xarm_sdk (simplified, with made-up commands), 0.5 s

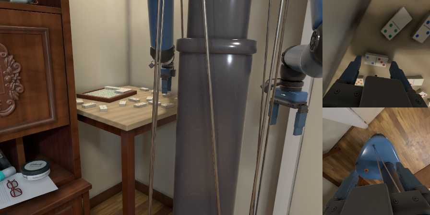R 154 -210 813, 0 0 -100, -76 -65 0, 94. L 561 335 815, 0 0 -100, -100 -5 0, 71. Base. Camera -712 -74 1078, 91 31 -26, 33 -94 2
right.set_servo_cartesian([153.7, -210.1, 813.1, 180.0, 0.1, -49.7])
right.set_gripper_position(850)
left.set_servo_cartesian([561.4, 335.2, 814.9, 179.8, 0.2, -87.2])
left.set_gripper_position(644)
base.move(0.0, 0.0, 0.0)

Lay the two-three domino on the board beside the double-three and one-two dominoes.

left.set_servo_cartesian([561.1, 335.8, 813.2, 179.8, 0.2, -87.2])
